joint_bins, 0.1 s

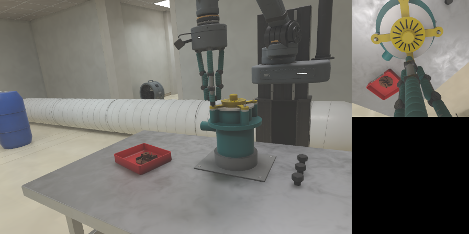R joints -15 36 29 95 -18 66 149, 568 -96 992, 0 0 -100, 13 99 0, 25. Torso joints 777. Camera 1204 192 1104, -81 -54 -23, -54 84 -9

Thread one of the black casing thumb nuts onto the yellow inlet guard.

128 127 128 128 128 128 125 33 128
